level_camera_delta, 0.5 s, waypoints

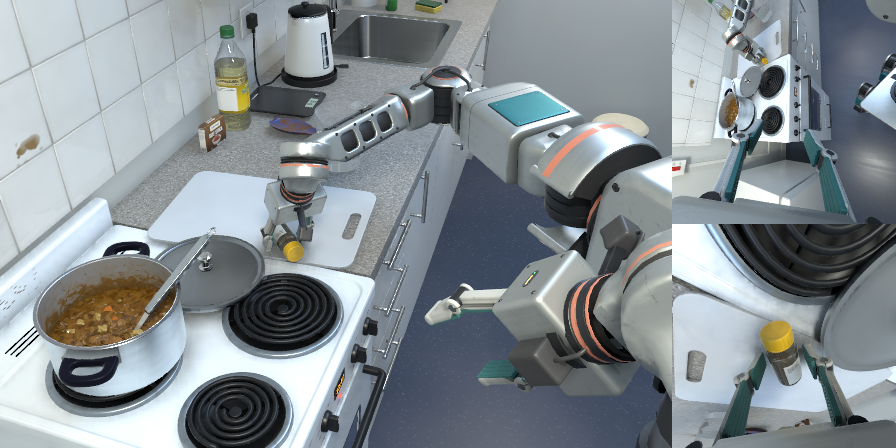R -106 775 1059, -19 90 40, -90 0 -44, 62. L 131 463 458, -35 72 60, 66 64 -39, 68. Camera 807, 0 57 82, 100 0 0

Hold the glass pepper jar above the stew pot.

R500500500499499500470
